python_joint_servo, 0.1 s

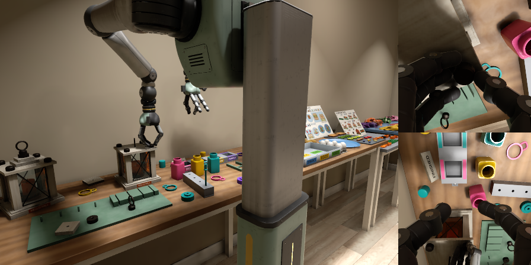R joints 114 39 -119 115 -70 11 -13, 478 -199 323, -1 0 -100, -100 7 1, 29, tips 0 -24 145, 23 102 129, 0 23 146, -23 101 131. L joints 101 6 -130 93 -51 9 -130, 505 33 189, 0 0 -100, -60 -80 0, 24, tips 0 20 144, 23 -13 144, 0 -22 147, -23 -11 144. Torso joints 927. Base. Camera -416 543 426, 74 -65 -18, -66 -75 -2
right.servo_j([1.986, 0.680, -2.079, 2.013, -1.221, 0.191, -0.220])
right.gripper.move(0.029)
right.move_thumb(0.000, -0.024, 0.145)
right.move_index(0.023, 0.102, 0.129)
right.move_middle(0.000, 0.023, 0.146)
right.move_ring(-0.023, 0.101, 0.131)
left.servo_j([1.766, 0.102, -2.262, 1.622, -0.893, 0.161, -2.277])
left.gripper.move(0.024)
left.move_thumb(0.000, 0.020, 0.144)
left.move_index(0.023, -0.013, 0.144)
left.move_middle(0.000, -0.022, 0.147)
left.move_ring(-0.023, -0.011, 0.144)
torso.move(0.927)
base.move(0.000, 0.000, 0.000)

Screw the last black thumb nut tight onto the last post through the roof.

right.servo_j([1.986, 0.681, -2.080, 2.015, -1.221, 0.191, -0.220])
right.gripper.move(0.030)
right.move_thumb(0.000, -0.025, 0.145)
right.move_index(0.023, 0.102, 0.130)
right.move_middle(0.000, 0.022, 0.146)
right.move_ring(-0.023, 0.104, 0.128)
left.servo_j([1.704, 0.145, -2.165, 1.603, -0.992, 0.114, -1.818])
left.gripper.move(0.030)
left.move_thumb(0.000, 0.024, 0.144)
left.move_index(0.023, -0.016, 0.144)
left.move_middle(0.000, -0.024, 0.147)
left.move_ring(-0.023, -0.014, 0.144)
